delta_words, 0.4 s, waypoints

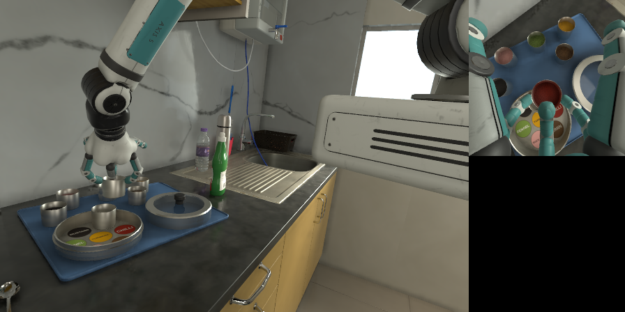R -281 220 650, -18 82 54, 77 46 -44, 99, tips 0 -118 127, 112 -36 130, 19 28 147, 12 -17 93, -32 -11 147. Base. Camera 1204, 2 22 98, 100 -9 0

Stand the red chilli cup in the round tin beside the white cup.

R right 40 down 12 near 35 cw 1 close 14t500500501i500500500m493493496r500500501l508505497 B500500500
